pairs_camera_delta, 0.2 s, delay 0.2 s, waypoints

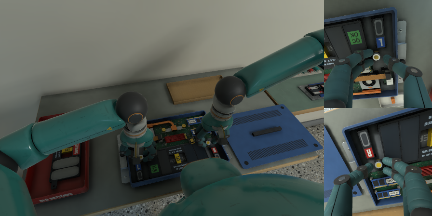R 159 112 636, -3 66 75, -100 2 -6, 18, tips 0 -18 145, 12 17 147, -12 17 147. L -71 151 597, -2 65 76, -100 2 -4, 19, tips 0 19 146, 12 -18 147, -12 -17 147. Base. Camera 592, 2 -65 -76

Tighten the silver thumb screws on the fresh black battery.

R: position x=+0 y=+0 z=+0 rotation rx=+0.0 ry=+0.1 rz=+0.1 grip=-12 thumb thumb_x=+0 thumb_y=+7 thumb_z=+0 index index_x=+0 index_y=-7 index_z=+0 middle middle_x=+0 middle_y=-7 middle_z=+0 | L: position x=+0 y=+0 z=+0 rotation rx=+0.0 ry=+0.0 rz=+0.1 grip=-19 thumb thumb_x=+0 thumb_y=-8 thumb_z=+0 index index_x=+0 index_y=+7 index_z=+0 middle middle_x=+0 middle_y=+6 middle_z=+0 | base forward=-1 left=+0 turn_left=+0.0
